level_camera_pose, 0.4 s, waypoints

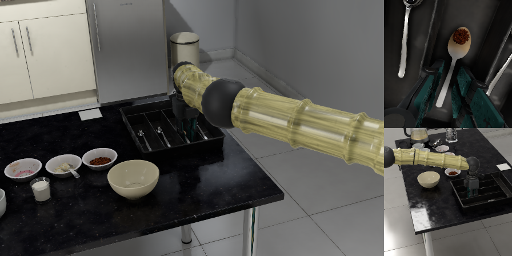R -38 809 1441, 0 100 1, 94 0 35, 23. Camera 832, -1 47 88, 100 2 0
R490702610500600501594500535023

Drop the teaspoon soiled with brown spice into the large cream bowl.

R491702610500600501594500535001
